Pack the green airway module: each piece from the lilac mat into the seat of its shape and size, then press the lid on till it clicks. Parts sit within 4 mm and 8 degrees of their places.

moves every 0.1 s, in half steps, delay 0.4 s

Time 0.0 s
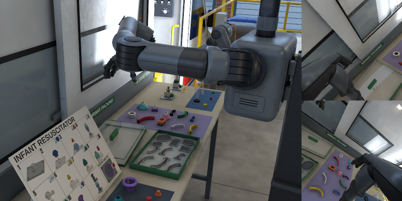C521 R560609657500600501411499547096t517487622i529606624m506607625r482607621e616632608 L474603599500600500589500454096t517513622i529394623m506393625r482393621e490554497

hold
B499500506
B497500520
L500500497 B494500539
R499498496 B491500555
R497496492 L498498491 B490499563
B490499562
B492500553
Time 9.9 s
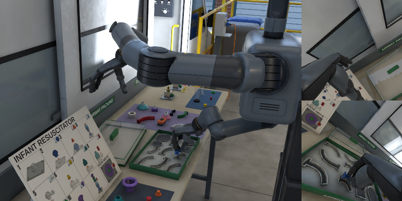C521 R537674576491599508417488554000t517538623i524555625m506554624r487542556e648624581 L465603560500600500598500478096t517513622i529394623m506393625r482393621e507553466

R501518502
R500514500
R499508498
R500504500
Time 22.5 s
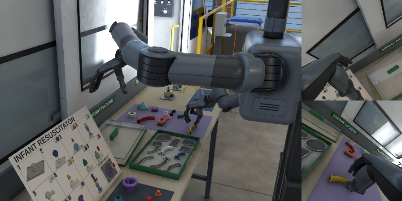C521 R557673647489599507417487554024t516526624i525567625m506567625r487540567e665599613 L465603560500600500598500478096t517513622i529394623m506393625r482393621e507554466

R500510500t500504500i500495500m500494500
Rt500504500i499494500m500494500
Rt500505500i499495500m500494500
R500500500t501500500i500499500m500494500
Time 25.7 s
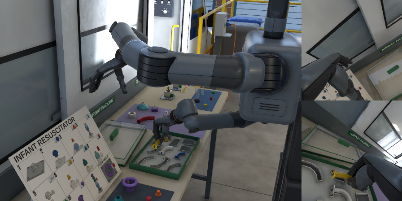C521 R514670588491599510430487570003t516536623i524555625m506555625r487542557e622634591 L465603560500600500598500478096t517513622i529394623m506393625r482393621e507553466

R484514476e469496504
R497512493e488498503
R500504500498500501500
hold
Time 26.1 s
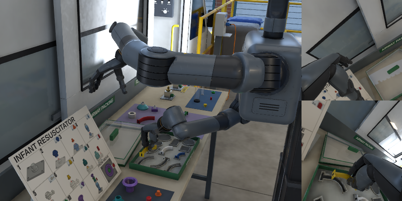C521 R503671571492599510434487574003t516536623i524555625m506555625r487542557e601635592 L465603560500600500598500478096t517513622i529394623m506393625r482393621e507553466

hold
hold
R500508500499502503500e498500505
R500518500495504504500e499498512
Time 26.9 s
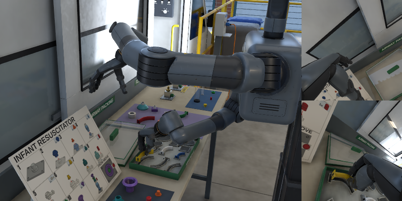C521 R500674568491599509435487575003t516536623i524555625m506555625r487542557e597634593 L465603560500600500598500478096t517513622i529394623m506393625r482393621e507554466

R502506499
R502502499
hold
hold
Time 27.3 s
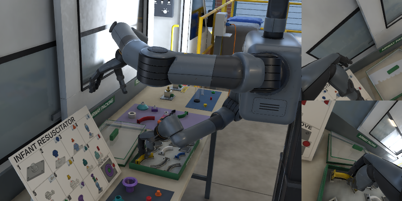C521 R500678568490599508436488576003t516536623i524555625m506555625r487542557e596634596 L465603560500600500598500478096t517513622i529394623m506393625r482393621e507554466

Rt501511497i499493498m500495498r500501500
R500502500t500504499i500498499m500498499
Rt500499500i500501500m500501500r500499500
Ri500502500m500502500r500499500
Rt500499500i500502500m500502500
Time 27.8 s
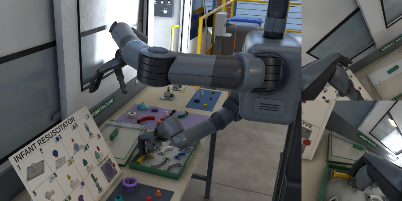C521 R500679568490599508436488576003t516536623i524555625m506555625r487542557e596634596 L465603560500600500598500478096t517513622i529394623m506393625r482393621e507554466

R500500500t500498500i500503500m500503500
R500496500t500494500i501507500m500508501r500500502
R500492500m500509500r500499505
R500478500t501497500m500505500r500498506
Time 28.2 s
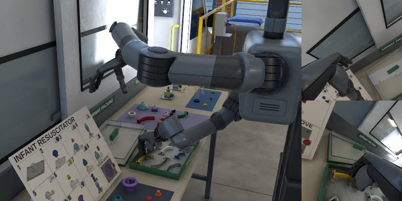C521 R500679568490599508436488576006t516534624i524557625m506556624r487542557e596634596 L465603560500600500598500478096t517513622i529394623m506393625r482393621e507554466

R501468506500502500500r500499506
R503468534500506500500t500501500r500500505
R504476564500512500500t500501500
R504486587500516500500r500500502e516494534
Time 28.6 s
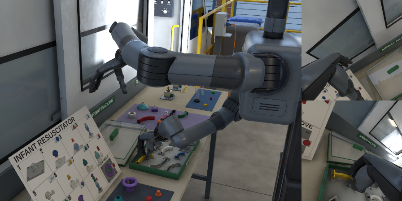C521 R500678568490599507436488576017t516529624i525563625m506563625r487541559e596634596 L465603560500600500598500478096t517513622i529394623m506393625r482393621e507554466

R503494598502518499500e515492537
R505498604502518499500r500500501e517492536
R504500602502518499500e517492532
R503500600502518499500e515492531
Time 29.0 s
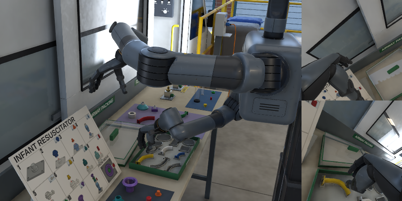C521 R501672575491599508439488578019t517529624i525564625m506564625r487540565e598634598 L465603560500600500598500478096t517513622i529394623m506393625r482393621e507554466

R506498601500518500500e514490529
R506498601500518500500e511490528
R504498602502518499500e506490526
R504500602502518499500e503490525
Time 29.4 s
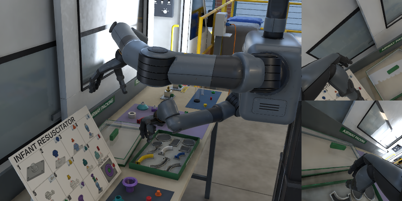C521 R502671597492599509450488586018t517530624i525564625m506564625r487540567e601632606 L465603560500600500598500478096t517513622i529394623m506393625r482393621e507554466

R504500602502518499500e500490524
R504498602502518499500e498488523
R504498602500518500500e493488523
R504498602500518500500e491486524
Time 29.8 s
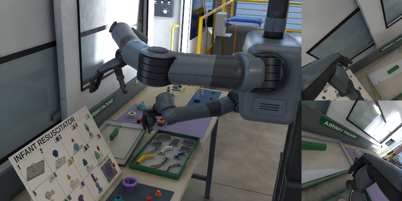C521 R503671619494599511462488592018t517530624i525564625m506564625r487540567e603630612 L465603560500600500598500478096t517513622i529394623m506393625r482393621e507554466

R504498602502518499500e487486524
R503498600502518499500e484486523
R504500598500518500500e482486522
R505502584500516500500e482486518
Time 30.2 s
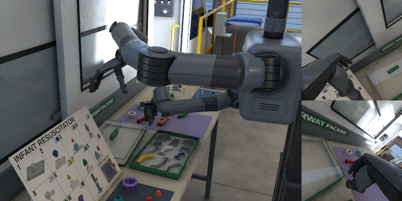C521 R504670641496599511474488596018t517530624i525564625m506564625r487540567e603627617 L465603560500600500598500478096t517513622i529394623m506393625r482393621e507554466

R502506565503512501500
R501512539
R501516521502502499500
R502512508500502500500
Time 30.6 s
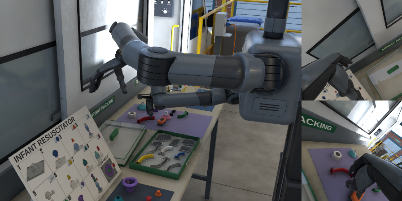C521 R505670663498599512487488598018t517530624i525564625m506564625r487540567e599624622 L465603560500600500598500478096t517513622i529394623m506393625r482393621e507554466

hold
hold
hold
hold
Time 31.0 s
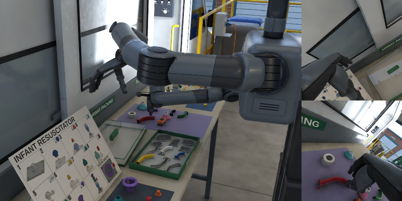C521 R505673673499599513493487599018t517530624i525564625m506564625r487540567e597623623 L465603560500600500598500478096t517513622i529394623m506393625r482393621e507554466

R501520497t500505500i499493500m500495500
R500538496500502500500
R500532496t500505500i499493499m500495500
R499516498t500505500i499492499m500495500
Rt500505500m500495500
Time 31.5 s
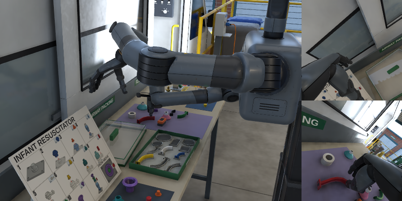C521 R505674673498599512493487599018t517530624i525564625m506564625r487540567e596623623 L465603560500600500598500478096t517513622i529394623m506393625r482393621e507554466

Rt500500499i500499500m500495500
Rt500504499i500497499m500499499
Rt501511497i500494498m500497498r500500498
R500502500t502517495i499491497m500495497r500500497
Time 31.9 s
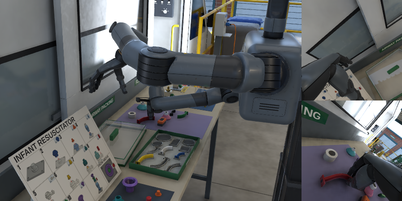C521 R505679672498599512494488599006t517535624i524556625m506558625r487540567e595624622 L465603560500600500598500478096t517513622i529394623m506393625r482393621e507554466

Rt502518494i499490497m500493497
Ri499490496r500500497
Rr500500497
hold
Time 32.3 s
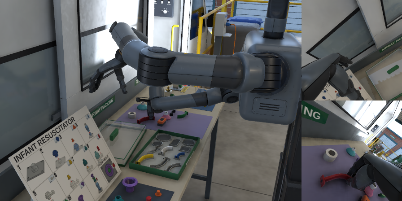C521 R505679672498599512494488599004t516535624i524556625m506557625r487540566e595624622 L465603560500600500598500478096t517513622i529394623m506393625r482393621e507554466

Rt503517494i499490496r500500497
R500494500
R500482500
R500464496500496500500r500501497
R501446488500490500500
R503446465497472499500e542492518
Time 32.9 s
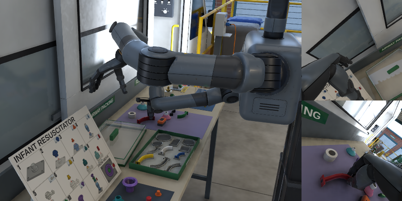C521 R505680672498599512494488599003t516536624i524555625m506556625r487540561e595624622 L465603560500600500598500478096t517513622i529394623m506393625r482393621e507554466

R505464436495448498500e566490522
R507482417492430497500r500501499
R507492408492424497500
R506498406494422496500
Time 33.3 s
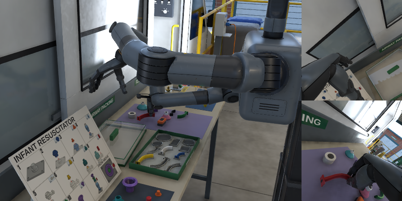C521 R505672671498599512491487599003t516536624i524555625m506556625r487541558e598623623 L465603560500600500598500478096t517513622i529394623m506393625r482393621e507554466

R504502407496422495500e550468531
R504502407495422494500e536460538
R504500407496422495500e523456540
R504500407496422495500
